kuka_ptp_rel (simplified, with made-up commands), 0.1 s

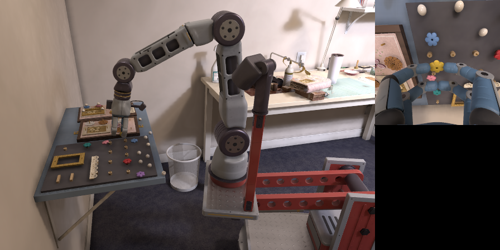R joints -12 1 116 3 52 -99, 752 101 873, 18 8 -98, -34 94 1, 22, tips 18 -20 131, 18 18 131, -18 7 127, -18 -7 127. Torso joints 153. Base. Camera 387 1019 1382, 9 -89 -44, -99 -11 0

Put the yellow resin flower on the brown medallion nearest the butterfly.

PTP_REL {A1 2.69, A2 1.02, A3 -1.10, A4 0.63, A5 0.23, A6 -3.02}
GRIP(7.3)
